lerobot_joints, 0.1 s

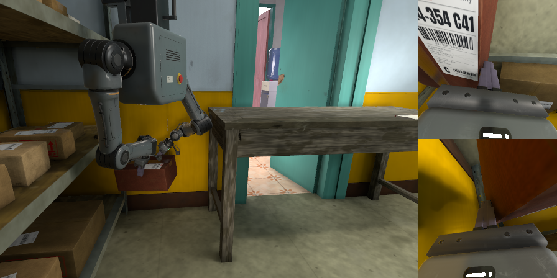R joints -32 0 49 99 -66 -24 7, 232 -414 293, 59 23 -77, -22 97 11, 0. L joints 5 -3 -88 83 41 -72 54, 200 -170 295, 29 -15 -94, -8 98 -19, 0. Torso joints 183. Base. Camera -471 882 827, 25 -93 -26, -97 -26 2
{"right_j1.pos": -32.2, "right_j2.pos": 0.3, "right_j3.pos": 48.7, "right_j4.pos": 99.0, "right_j5.pos": -65.9, "right_j6.pos": -23.6, "right_j7.pos": 7.5, "right_grip.pos": 0, "left_j1.pos": 5.4, "left_j2.pos": -2.8, "left_j3.pos": -88.1, "left_j4.pos": 83.4, "left_j5.pos": 41.2, "left_j6.pos": -72.5, "left_j7.pos": 54.2, "left_grip.pos": 0, "t1.pos": 183.4, "forward.pos": 0.0, "left.pos": 0.0, "turn_left.pos": 0.0}

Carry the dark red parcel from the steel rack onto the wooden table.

{"right_j1.pos": -31.7, "right_j2.pos": 0.7, "right_j3.pos": 48.2, "right_j4.pos": 97.6, "right_j5.pos": -68.2, "right_j6.pos": -22.3, "right_j7.pos": 8.5, "right_grip.pos": 1, "left_j1.pos": 4.7, "left_j2.pos": -4.0, "left_j3.pos": -87.3, "left_j4.pos": 82.3, "left_j5.pos": 39.9, "left_j6.pos": -70.2, "left_j7.pos": 53.8, "left_grip.pos": 0, "t1.pos": 209.0, "forward.pos": 0.0, "left.pos": -0.1, "turn_left.pos": 0.0}
